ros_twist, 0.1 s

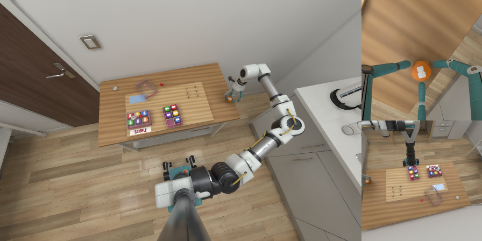R 568 -517 46, 0 0 -100, 2 -100 0, 52, tips 0 -32 200, 28 17 199, -28 16 200. Base. Camera 147 -23 896, 35 -7 -93, -21 -98 -1

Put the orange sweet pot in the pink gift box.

twist: {linear: {x: 0.000, y: 0.000, z: 0.000}, angular: {x: 0.00, y: 0.00, z: 0.00}}
gripper: {position: 0.052}
thumb: {thumb_x: 0.000, thumb_y: 0.000, thumb_z: 0.000}
index: {index_x: 0.000, index_y: 0.000, index_z: 0.000}
middle: {middle_x: 0.000, middle_y: 0.000, middle_z: 0.000}
cmd_vel: {linear: {x: 0.000, y: 0.000}, angular: {z: 0.00}}
